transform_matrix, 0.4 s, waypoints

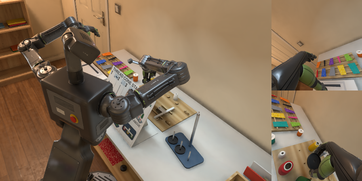R 556 -57 159, -1 0 -100, 98 20 -1, 53, tips 15 10 124, 24 78 125, 6 78 125, -10 43 55, -22 42 51. L 547 377 326, 26 -1 -97, -97 0 -26, 96, tips 15 12 123, 21 -106 124, 4 -106 125, -13 -107 122, -28 -104 102. Base. Camera -518 -626 1008, 68 41 -61, 54 -84 2
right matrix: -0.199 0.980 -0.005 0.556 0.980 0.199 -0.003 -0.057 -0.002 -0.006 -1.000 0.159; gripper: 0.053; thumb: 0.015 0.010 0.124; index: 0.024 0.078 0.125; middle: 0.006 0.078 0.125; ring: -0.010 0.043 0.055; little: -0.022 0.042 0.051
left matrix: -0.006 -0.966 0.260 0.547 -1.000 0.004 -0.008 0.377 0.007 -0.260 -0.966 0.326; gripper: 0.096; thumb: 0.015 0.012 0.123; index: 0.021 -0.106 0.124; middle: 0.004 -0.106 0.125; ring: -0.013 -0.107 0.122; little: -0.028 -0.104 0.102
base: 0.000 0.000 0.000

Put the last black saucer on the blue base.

right matrix: -0.198 0.980 0.001 0.551 0.980 0.198 0.006 -0.064 0.005 0.002 -1.000 0.162; gripper: 0.038; thumb: 0.015 0.022 0.124; index: 0.024 0.072 0.124; middle: 0.006 0.074 0.124
left matrix: -0.006 -0.964 0.266 0.541 -1.000 0.006 0.000 0.368 -0.002 -0.266 -0.964 0.332
base: -0.047 -0.027 -0.168
